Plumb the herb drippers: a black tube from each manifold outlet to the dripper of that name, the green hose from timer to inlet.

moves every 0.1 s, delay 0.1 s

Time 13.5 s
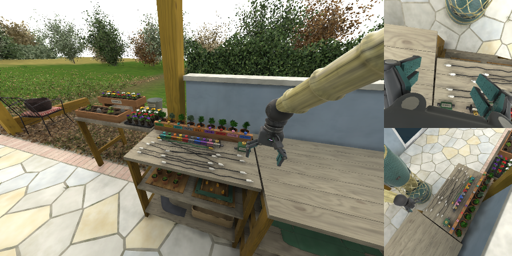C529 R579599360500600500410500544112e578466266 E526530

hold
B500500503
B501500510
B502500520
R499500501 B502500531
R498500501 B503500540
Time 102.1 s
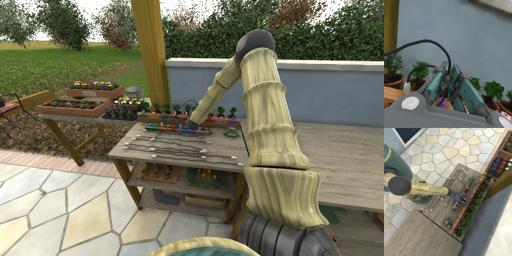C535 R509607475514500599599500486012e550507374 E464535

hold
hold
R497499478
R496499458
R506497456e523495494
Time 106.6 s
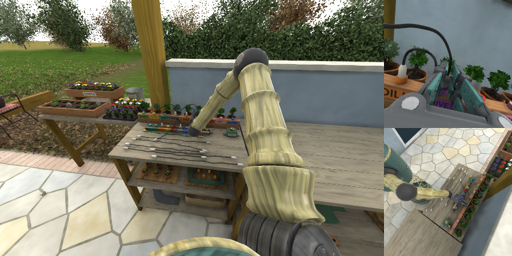C535 R512619478515497599599500485012e554520382 E464535

R501517500495500500500e522510502
R501512502489499501500e523501497
R500505501493499501500
R500499499499500500500
R500498499501500500500
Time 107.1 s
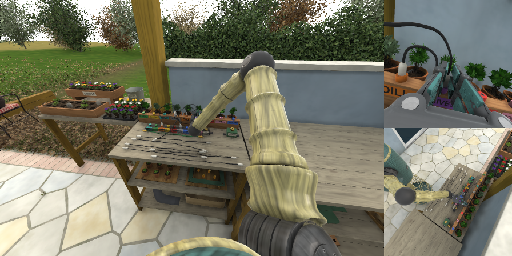C535 R512620477514501599599500486012e560522382 E464535

hold
hold
R500497499501500500513
hold
R500498499
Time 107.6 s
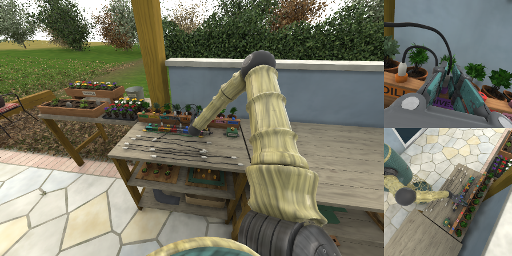C535 R512620477514500599599500486020e561521381 E464535

hold
R499500496
R496499477
R493497457e500489494
R492494448e499487493
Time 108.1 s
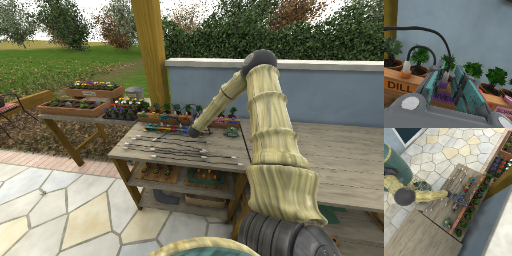C535 R511620470514500599599500486025e561520380 E464535

R492494449499501500531e500488494
R494495455495503503500e507488493
R494495462490506506500e514488491
R493495466487507508500e516489490
R489496470486507509500e514491491
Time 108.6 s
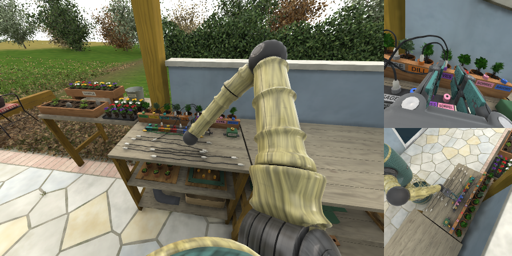C535 R507617445519512597598505480025e564514376 E464535

R482499477486507509500e507495495
R475502484486508509500e499499500
R471505492486508510500e493502503
R469507497485507510500
R469508499485507509500
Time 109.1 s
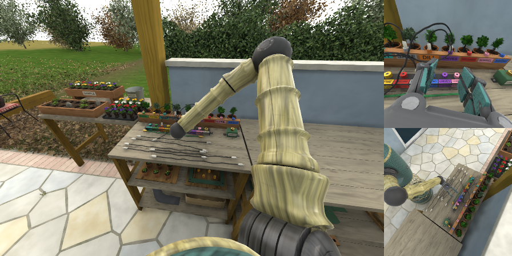C535 R496618436528541587592515464056e566512375 E464535

R469508499486507509500
R468508499486506509500
R469507500486506509500
R470507500486507510500
R469508499486507510500
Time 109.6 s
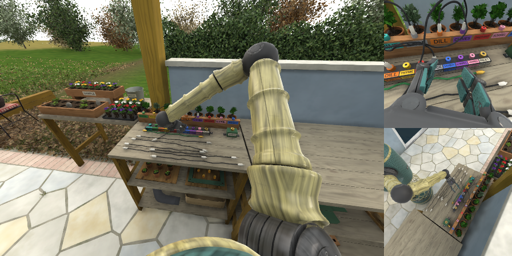C535 R478623436529567568583518447056e559515378 E464535

R469508499486507509500
R469507500486506509500
R469507499486506510500
R470508499486507510500
R470508500486507509500
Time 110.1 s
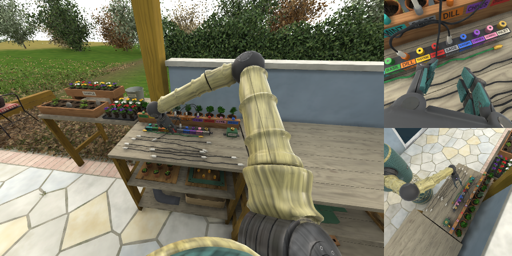C535 R461627436522587544572516432056e552522383 E464535

R470508500486507509500
R472509499487507510500
R474509499487507510500
R477509499486507509500
R478510499487506509500
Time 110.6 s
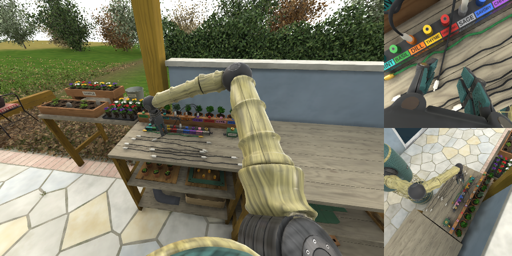C535 R445632436510598516559507420056e545532387 E464535

R477511499489505508500
R478511499491504506500
R486508499
R496503500499501502500
hold
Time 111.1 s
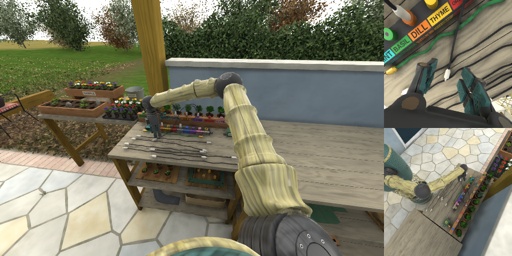C535 R435637435501600500553499415056e540541390 E464535

hold
R499512498500498499466
R498523496500497499500
R499523497500498500500
R500515499
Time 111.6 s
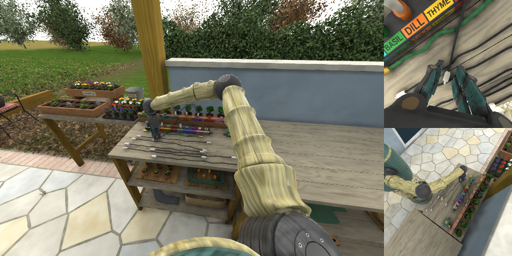C535 R435643435500600500554499416021e539544391 E464535

R500506499
R499501499
hold
R500500500501500500490
hold
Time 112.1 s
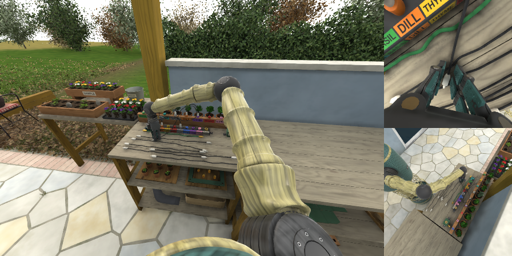C535 R435646435500600500555500416021e538545391 E464535

R500500500500500500500
hold
R500495501500502500500
R502488504500507500500
R504486508500512500500
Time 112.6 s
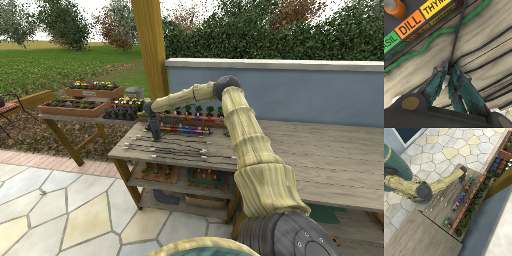C535 R435645435500600500552500415014e538545391 E464535

R506492512500516500500
R506499514500518500500
R506501513500518500500
R507502512500518500500
R506505512500517500500
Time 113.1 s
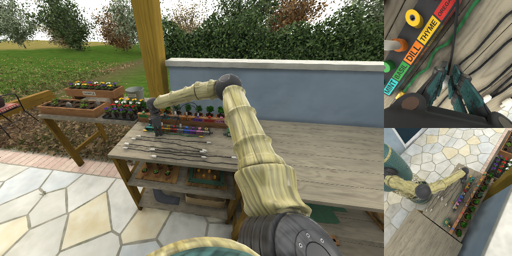C535 R439643443500600500520500402014e539543391 E464535

R504511509500513500500
R502518504e498511503
R500516500e499509502
R500508499e499504501
R500506499500500499493e499504501
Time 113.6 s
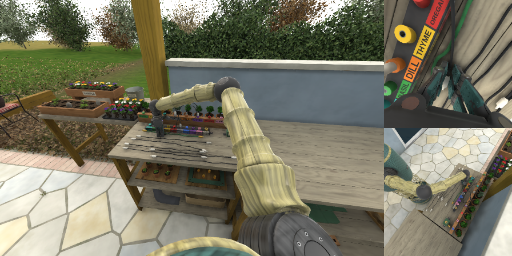C535 R440648446500600500508500400013e538546392 E464535

R500506499500500500493e500503501
R500506499500500500493
hold
hold
hold
R501493500502497497500
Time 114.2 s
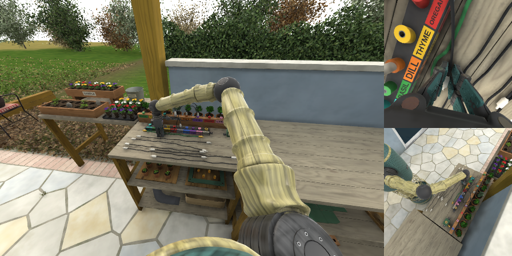C535 R440648445500600500507500400012e538546392 E464535

R502480500505495495500
R504473499508493492500
R508476498510491489500
R512483498510490488500
R516487499510490488500
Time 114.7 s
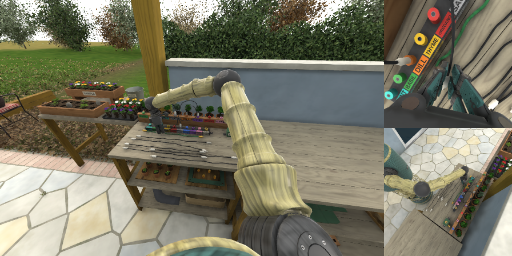C535 R442639445511599512518510402012e536537389 E464535

R520489498511491489500
R521491497511491489500
R521492497510490488500
R521493498510491488500
R521494497511491489500
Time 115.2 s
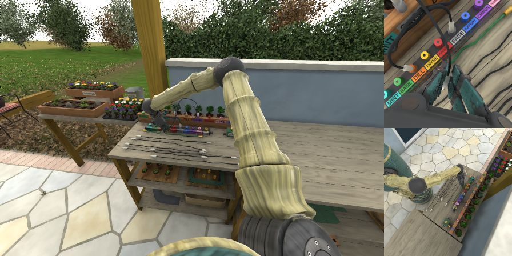C535 R454633444528589536542523412012e536524384 E464535

R521494497511490489500
R522493497510491488500
R522494497510491488500
R521494498511491489500
R521493497511491489500
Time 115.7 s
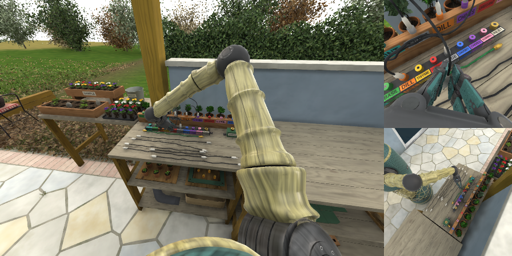C535 R465630443536574557560528425012e537516380 E464535

R521493497511491488500
R521494497511491488500
R521493497510491489500
R522494497510491489500
R521494497511491489500
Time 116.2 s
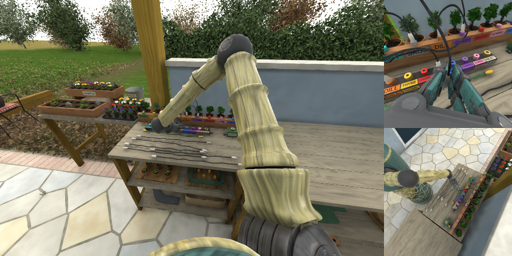C535 R477627441538552577578526444012e536509376 E464535

R520493497511491489500
R521493498511491488500e498496497
R522494499511491488500e507502502
R521495501510491489500e515508506
R519495505510491489500e519512508
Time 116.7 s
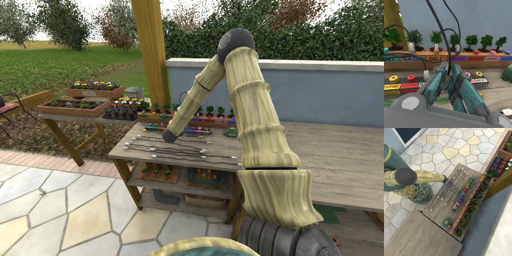C535 R491623441530525592593516466012e538508375 E464535

R517496509511490489500e517513508
R514498514511490489500e509512507
R511500522509492491500e514516509
R509501527507495493500e516518510
R507501522504497496500
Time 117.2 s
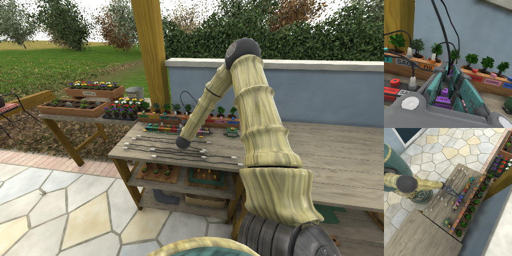C535 R498621447517504598598503483012e545513379 E464535

R503501512
hold
R499499500
hold
hold
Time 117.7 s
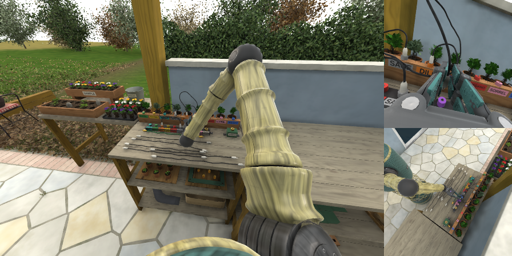C535 R500622454515500599599500485012e547517380 E464535

hold
hold
R499499499
hold
R499499499
hold
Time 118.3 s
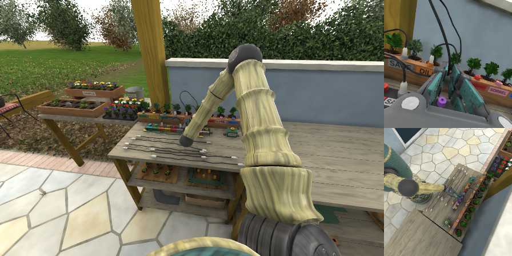C535 R500622454515500599599500485012e547516380 E464535

hold
hold
R504515499
R507529498
R506526502
R502513506
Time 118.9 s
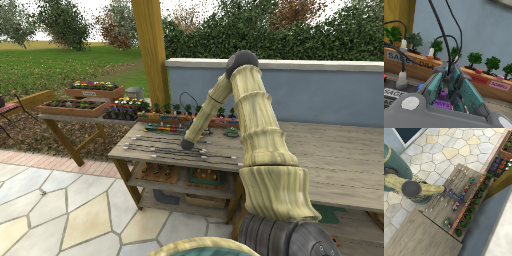C535 R502630453515500599599500485012e546521383 E464535

R502504504e497504502
R503502502e498501500
R500502503
R497503503
R498507502e503508504
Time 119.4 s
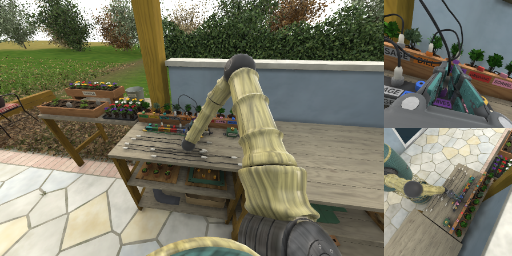C535 R502632456515500599599500485012e545524384 E464535

R499510500e509514506
R500515500499499501500e512516506
R499518500e510517506
R498517499500499500500e502516506
R498515499501499500500
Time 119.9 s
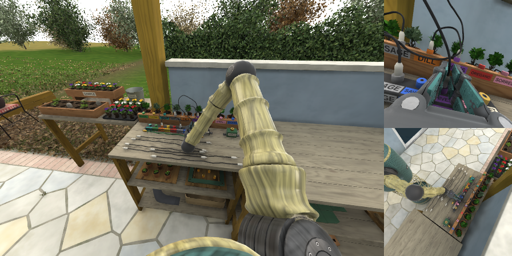C535 R502635457515497599599500485012e548530387 E464535

R498513500495499501500
R499510502489499502500
R499504501492499501500
R498498499499499500500
R498497499
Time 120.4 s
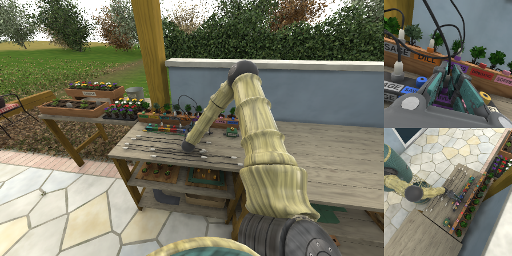C535 R502635456515500599599499485012e550529386 E464535

R499497499501500501500
hold
hold
hold
hold
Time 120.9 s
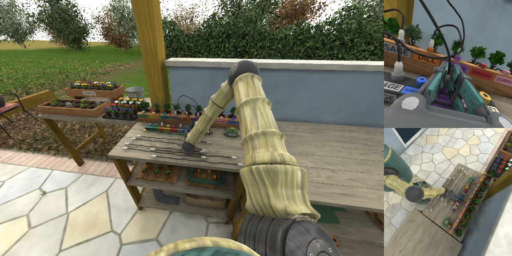C535 R502635455515500599599500485012e551529386 E464535

hold
hold
R499497499501500500513
hold
R499497499
hold
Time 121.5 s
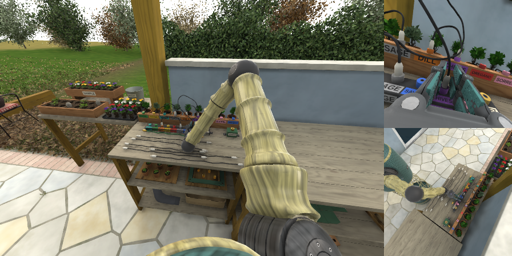C535 R502634456515500599599500485026e550529386 E464535

R500501499500500500531
R498498485499500501500
R495492467498501502500e501491496
R495484464496505505500
R496479470493509509500
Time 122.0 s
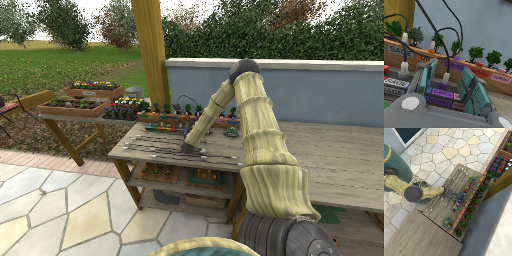C535 R501633449515502599599501485057e551527385 E464535

R493479476491511511500
R488479479491511512500
R478485486491511512500
R471493493491511512500e491501502
R467499499491511512500e483504504
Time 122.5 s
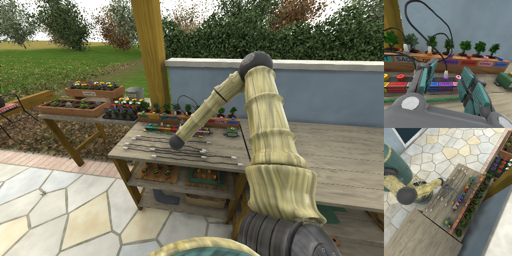C535 R493622436532524592591519463056e557523383 E464535

R465503501491510512500
R465504502491510512500
R466503502491510512500
R466503502491510512500
R466504502491510512500
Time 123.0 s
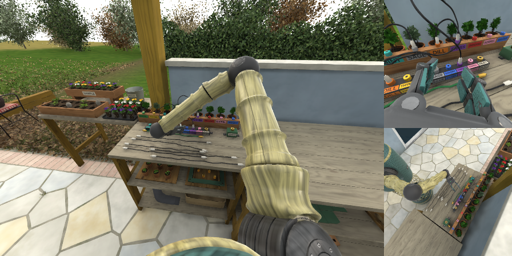C535 R476624436541545579577529443056e548527385 E464535

R466504502491510512500
R466504503491510512500
R466503502491510512500
R466504502491510512500
R465503502491510512500
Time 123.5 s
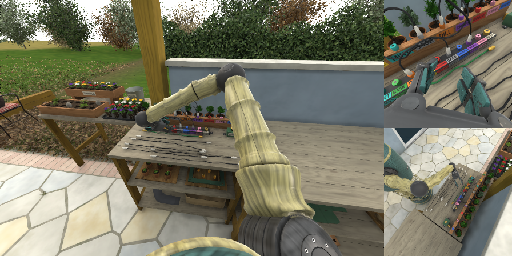C535 R457626438543567561556533424056e538533388 E464535

R465504502491510512500
R466504502491510512500
R466503502492510513500
R465503502492510513500
R466504502491510512500
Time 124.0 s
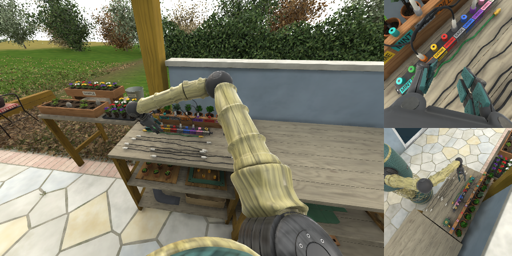C535 R437628439535585539532529410056e527540389 E464535

R466504502491510512500
R466504502491510512500
R467504502492510512500
R469506502492510512500
R473508502491510513500
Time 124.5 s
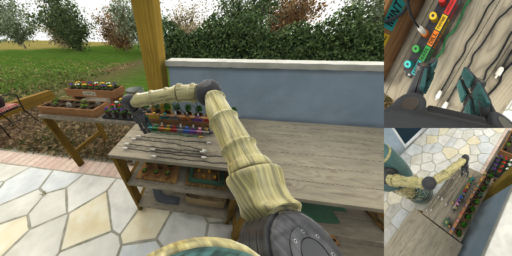C535 R416631440518597516505515401056e515551390 E464535

R475509501491510513500
R476511501493509511500
R476513501495507508500
R483509501497504505500
hold
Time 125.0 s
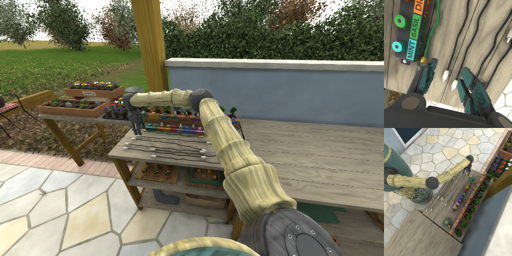C535 R403636441501600501488501401057e510559391 E464535

hold
hold
R500515499500501500467
R501529499
R502528500
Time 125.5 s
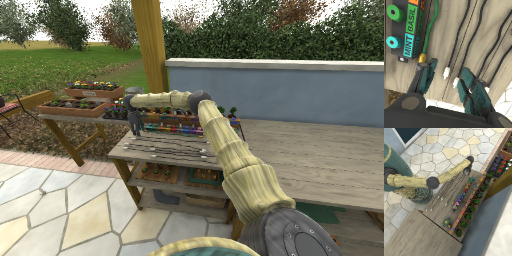C535 R402639442500600500486500401053e509562391 E464535

R501517500
R500506499
hold
hold
R500502500500500500477
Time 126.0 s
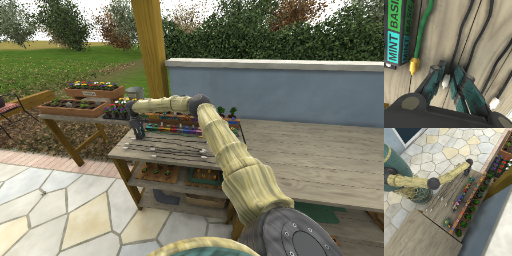C535 R403647442500600500485500401023e509565391 E464535

hold
hold
hold
hold
hold
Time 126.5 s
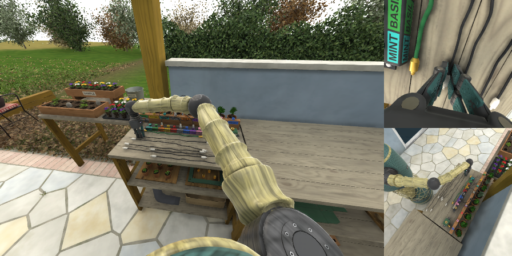C535 R403647442500600500485500401012e509565391 E464535

R501488499502498497500
R502476500504496494500
R504473500507493492500e494481496
R507479500508491489500e494484495
R511484501509490488500
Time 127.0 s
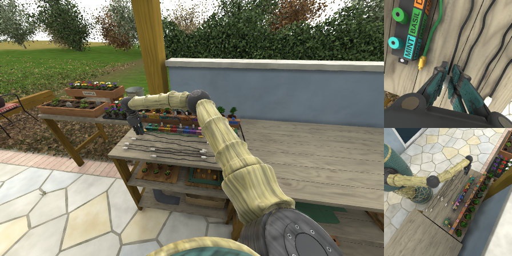C535 R404639442509599508494509401012e508560390 E464535

R514487501509490488500
R517489501509489488500
R519491500509489487500
R520493501509490487500
R520495501508490488500
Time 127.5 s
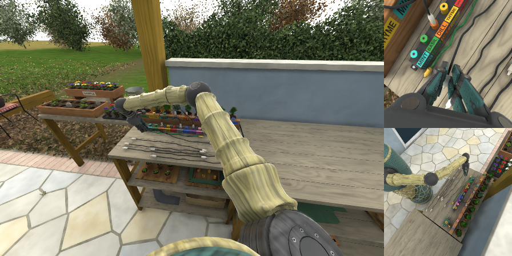C535 R413633442528592528518524405012e507550388 E464535

R521495500508490488500
R521494500509490488500
R520494501509490488500
R520494501509490488500
R520494501509490488500
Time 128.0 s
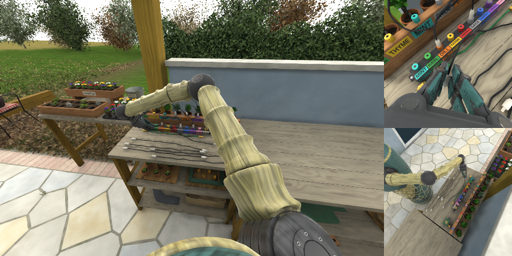C535 R425630443539577549542532415012e510542387 E464535

R520494500508490488500
R520494500508490488500
R520494501509490488500
R520494501509490488500
R520495500509490488500
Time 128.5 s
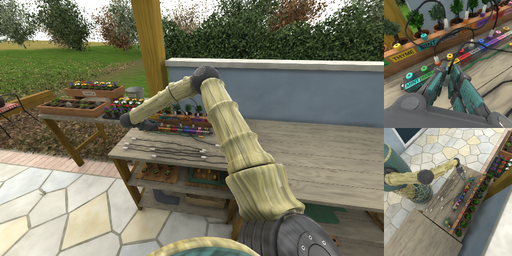C535 R436627444543558569566533432012e513534385 E464535

R520494500509490488500
R519494501509490488500
R519494501509490488500
R519495500509490488500
R519494501509490489500
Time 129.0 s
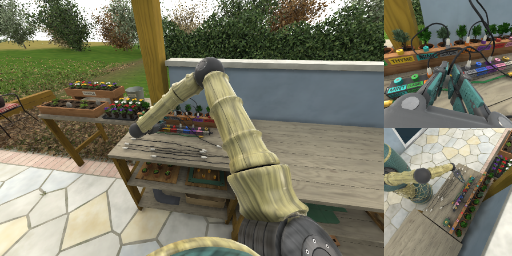C535 R448624444538535586584525452012e516527383 E464535

R519495503509490488500
R518495506509490488500
R516496509509490488500
R514497512509490488500
R511498515508490489500
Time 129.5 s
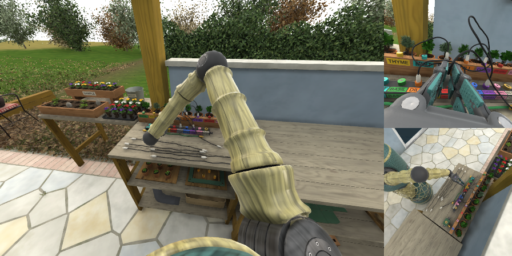C535 R457621448525512596596511474012e518522381 E464535

R509500522507492491500
R507502526505494493500
R504502521503496496500
R502500511
R501499503
